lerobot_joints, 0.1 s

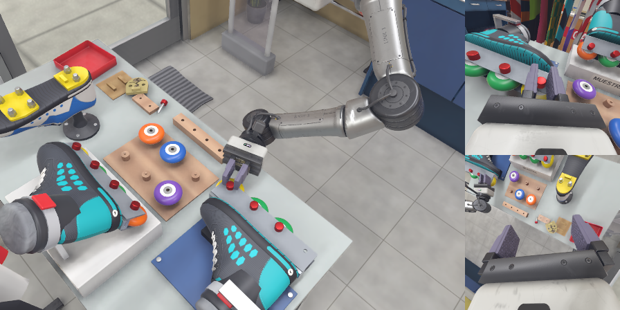R joints 68 50 -38 127 -104 88 33, 485 -192 392, 54 43 -72, 56 -82 -7, 94. L joints 65 49 -106 104 -29 -84 -62, 588 317 107, 94 34 -2, 34 -94 0, 18. Torso joints 382. Camera 989 645 865, -47 -39 -79, -69 72 6
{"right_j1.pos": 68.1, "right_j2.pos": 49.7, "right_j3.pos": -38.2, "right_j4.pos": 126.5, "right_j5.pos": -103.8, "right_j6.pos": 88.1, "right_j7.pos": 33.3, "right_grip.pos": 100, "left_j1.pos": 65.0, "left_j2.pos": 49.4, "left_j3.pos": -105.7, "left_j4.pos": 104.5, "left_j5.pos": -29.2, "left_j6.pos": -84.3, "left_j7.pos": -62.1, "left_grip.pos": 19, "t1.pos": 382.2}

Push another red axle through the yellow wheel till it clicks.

{"right_j1.pos": 68.2, "right_j2.pos": 49.8, "right_j3.pos": -38.1, "right_j4.pos": 126.5, "right_j5.pos": -103.6, "right_j6.pos": 88.2, "right_j7.pos": 33.2, "right_grip.pos": 100, "left_j1.pos": 64.2, "left_j2.pos": 48.8, "left_j3.pos": -105.9, "left_j4.pos": 103.4, "left_j5.pos": -29.0, "left_j6.pos": -83.8, "left_j7.pos": -61.5, "left_grip.pos": 0, "t1.pos": 381.2}
